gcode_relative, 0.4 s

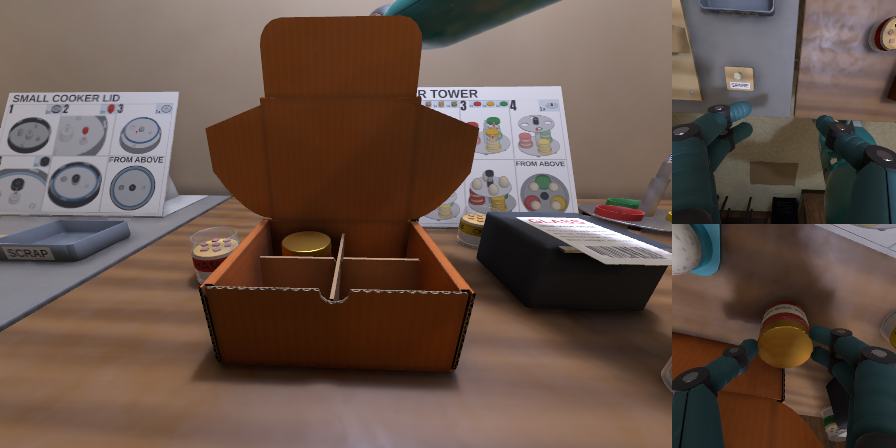R 544 -69 63, -20 -6 -98, 32 -95 -1, 49, tips 0 -33 146, 12 32 146, -12 34 147. L 366 359 204, 1 0 -100, -1 -100 0, 62, tips 0 40 145, 12 -39 146, -12 -39 147. Base. Head 2 21. Camera 200 3 177, 93 3 -36, 3 -100 0

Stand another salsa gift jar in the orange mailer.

T1 G91 G1 X2.2 Y-4.7 Z13.5 A0.5 B0.0 C2.0 S29.9
T1 M100 (thumb) 0.0 24.0 -10.0
T1 M100 (index) 0.0 -19.4 -7.0
T1 M100 (middle) 0.0 -20.2 -7.0
T2 G91 G1 X0.0 Y0.0 Z0.0 A0.0 B0.0 C0.0 S62.3
